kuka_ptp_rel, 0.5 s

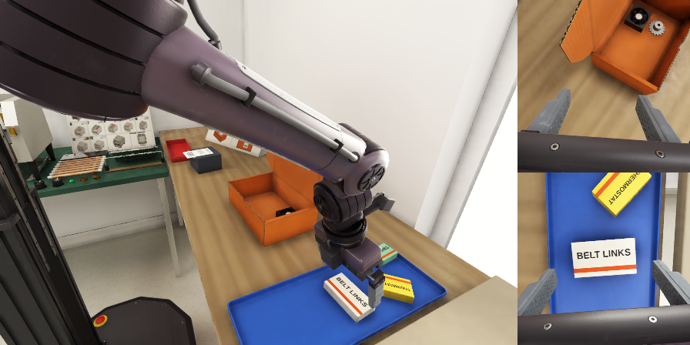R joints 45 56 -71 68 -45 -13 85, 536 -405 76, 28 3 -96, 9 -100 0, 110. L joints 34 46 -38 93 -68 -16 48, 531 163 226, 26 -47 -85, -88 -48 0, 75. Torso joints 870. Base. Camera 232 -653 465, 37 82 -43, 91 -41 1

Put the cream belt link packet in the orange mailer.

R: PTP_REL {A1 -1.71, A2 -8.10, A3 -1.29, A4 -13.11, A5 5.16, A6 3.15, A7 -5.21}
L: PTP_REL {A1 -0.18, A2 0.17, A3 0.08, A4 0.37, A5 0.05, A6 -0.03, A7 0.14}
